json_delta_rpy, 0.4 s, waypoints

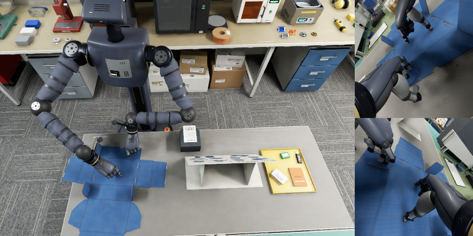R 538 -35 13, 1 0 -100, 34 94 1, 68, tips 13 -11 123, 14 100 125, 6 44 73, -10 41 65, -21 39 59. L 390 49 7, -6 0 -100, -100 2 6, 29, tips 16 -16 107, 16 -76 105, 6 -44 75, -10 -40 66, -21 -39 59. Base. Camera 934 360 1186, -56 -4 -83, -7 100 0

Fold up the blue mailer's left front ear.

{"right": {"position": {"x": -3.2, "y": -1.9, "z": -12.1}, "rotation": {"roll": -0.3, "pitch": 0.7, "yaw": 0.1}, "grip": 0.55, "thumb": {"thumb_x": 2.8, "thumb_y": 4.8, "thumb_z": 1.5}, "index": {"index_x": 1.7, "index_y": 0.1, "index_z": 0.0}, "middle": {"middle_x": 0.0, "middle_y": 0.0, "middle_z": -0.8}, "ring": {"ring_x": 0.0, "ring_y": 0.0, "ring_z": 0.1}, "little": {"little_x": 0.2, "little_y": 0.0, "little_z": 0.1}}, "left": {"position": {"x": -0.1, "y": 7.8, "z": 21.6}, "rotation": {"roll": -0.1, "pitch": 0.5, "yaw": -0.1}, "thumb": {"thumb_x": -0.3, "thumb_y": -0.2, "thumb_z": 0.4}, "index": {"index_x": -1.0, "index_y": -2.1, "index_z": 2.9}, "middle": {"middle_x": 0.0, "middle_y": 0.0, "middle_z": 0.3}, "ring": {"ring_x": -0.1, "ring_y": -0.1, "ring_z": -0.5}, "little": {"little_x": 0.5, "little_y": 0.0, "little_z": -0.6}}}
